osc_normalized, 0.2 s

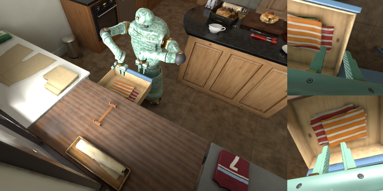R 540 10 935, 1 -3 -100, 4 -100 3, 25. L 420 144 943, 1 -4 -100, -3 100 -4, 38. Base. Camera 1234 667 1920, -50 -30 -81, -54 84 2

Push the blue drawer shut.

[-0.131, -0.166, -0.061, 0.043, 0.002, 0.000, 0.66, -0.007, 0.213, -0.008, 0.027, -0.008, 0.015, 0.26, 0.000, 0.000, 0.000]
